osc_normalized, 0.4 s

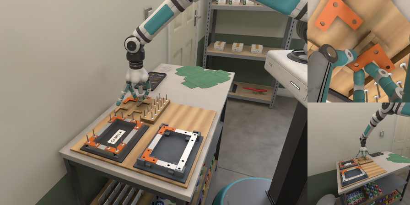R 689 -143 59, 0 0 -100, -83 56 0, 19, tips 0 -18 146, 101 -33 139, 10 14 146, -10 15 146, -101 -33 139. Base. Camera 575 779 560, 4 -87 -50, -100 -3 -3

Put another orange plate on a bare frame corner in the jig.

[-0.264, 0.316, 0.211, -0.004, -0.008, -0.487, 0.95, 0.000, 0.000, 0.000, -0.032, 0.012, 0.020, 0.003, -0.008, -0.004, -0.005, 0.004, 0.008, 0.010, -0.001, 0.004, 0.000, 0.000, 0.000]
